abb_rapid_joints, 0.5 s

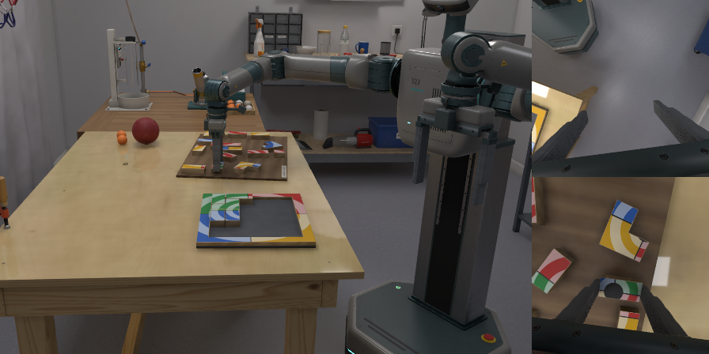R joints 88 73 -97 96 -91 81 -120, 549 -536 33, -1 0 -100, 60 80 0, 78. L joints 110 58 -94 91 101 -103 35, 603 426 259, 0 0 -100, 0 100 0, 128. Torso joints 599. Base. Camera 1484 1032 620, -56 -76 -33, -81 58 2
T_ROB_R: MoveAbsJ [88.1,72.6,-96.9,95.9,-91.2,81.5,-119.8], vmax, fine, tool0;
T_ROB_R: g_MoveTo 77.9;
T_ROB_L: MoveAbsJ [110.1,57.8,-94.1,91.5,101.1,-102.5,34.5], vmax, fine, tool0;
T_ROB_L: g_MoveTo 128.0;
Set_torso [599.2];
Set_base [0.0,0.0,0.0];

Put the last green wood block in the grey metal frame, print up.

T_ROB_R: MoveAbsJ [91.9,71.8,-94.0,97.2,-89.6,87.8,-111.6], vmax, fine, tool0;
T_ROB_R: g_MoveTo 66.2;
T_ROB_L: MoveAbsJ [110.1,57.8,-94.1,91.4,101.1,-102.5,34.5], vmax, fine, tool0;
